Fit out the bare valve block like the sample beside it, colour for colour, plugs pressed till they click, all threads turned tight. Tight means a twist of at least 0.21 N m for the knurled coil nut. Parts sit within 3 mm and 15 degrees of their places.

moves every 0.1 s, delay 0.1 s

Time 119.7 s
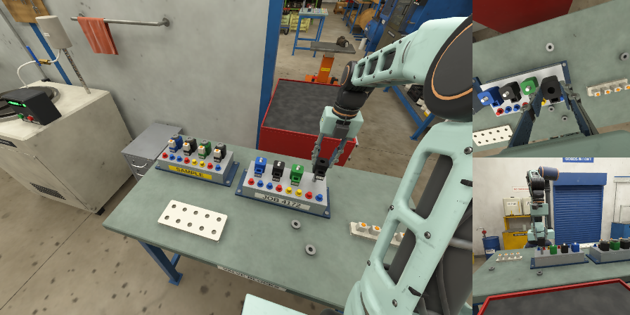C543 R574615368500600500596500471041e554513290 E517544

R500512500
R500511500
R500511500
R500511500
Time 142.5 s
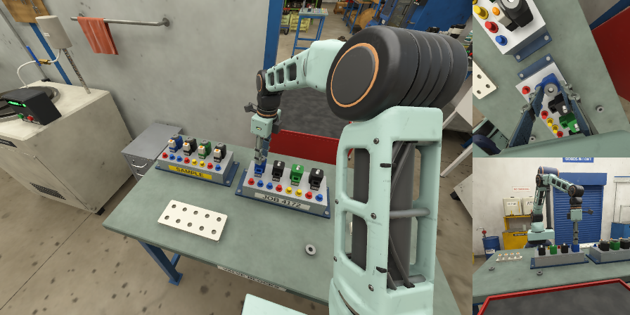C543 R524623384500600500547499588041e540521305 E517544

R500500500499445501500
R500500500499446501500
R500500501500445500500
R500500500500445500500
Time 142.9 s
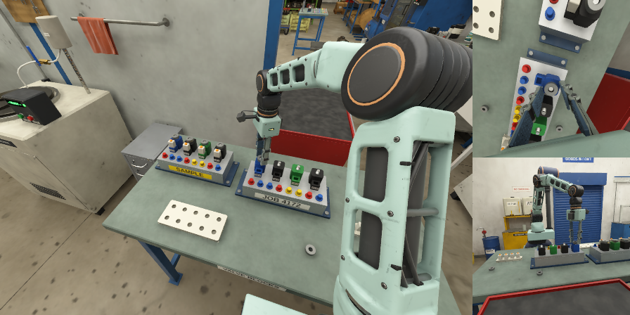C543 R523623384500600500467500594041e546522306 E517544

R500501500500446501500
R501501500500454501500
R501500500500469500500
R500500500500483500484
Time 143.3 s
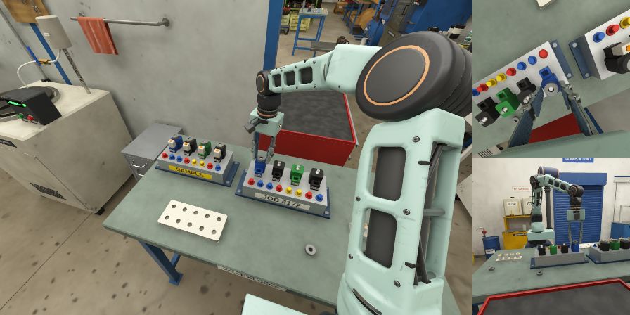C543 R524623384500600500410500544041e552524307 E517544

R500500500500493500500
hold
hold
hold
